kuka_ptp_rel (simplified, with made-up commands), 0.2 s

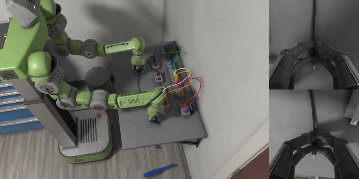R joints 11 12 56 39 52 -137 30, 581 -292 23, 0 0 -100, 98 19 0, 0, tips 18 -3 147, 18 7 147, -18 11 145, -18 -11 144. L joints -13 -2 74 34 50 -134 49, 540 89 24, 0 0 -100, -97 24 0, 0, tips 18 4 147, 18 -8 147, -18 -11 146, -18 11 145. Torso joints 678. Base. Camera 440 -899 1246, 3 56 -82, 99 -14 -6

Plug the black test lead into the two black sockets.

R: PTP_REL {A1 -0.18, A2 0.00, A3 2.58, A4 -1.39, A5 1.67, A6 -2.30, A7 1.85}
L: PTP_REL {A1 -0.29, A2 0.09, A3 2.62, A4 -1.48, A5 1.59, A6 -2.27, A7 1.87}
L: SET_middle({middle_x 0.0, middle_y -0.5, middle_z 1.1})
